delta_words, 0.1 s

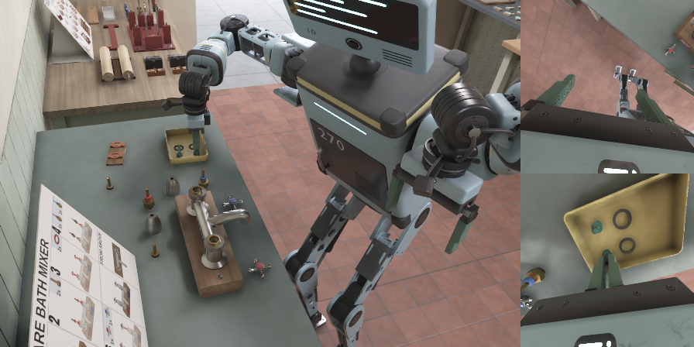R -159 807 1167, 0 100 0, -17 0 99, 7. L 296 508 532, 0 100 0, -62 0 79, 110. Base. Camera 850, 3 62 79, 100 -5 0

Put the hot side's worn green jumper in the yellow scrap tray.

R down 1 open 17 L right 0 B500500500
